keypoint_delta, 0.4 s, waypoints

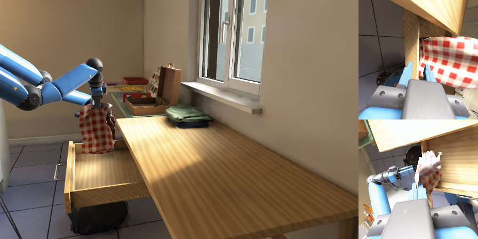R -401 283 1377, -11 87 48, 31 49 -81, 4. L -447 456 1514, 38 60 -70, 5 -77 -63, 31. Base. Camera 1264, 0 25 97, 100 -2 0

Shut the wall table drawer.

R495499514498498504501503497 L500500500 B499500500
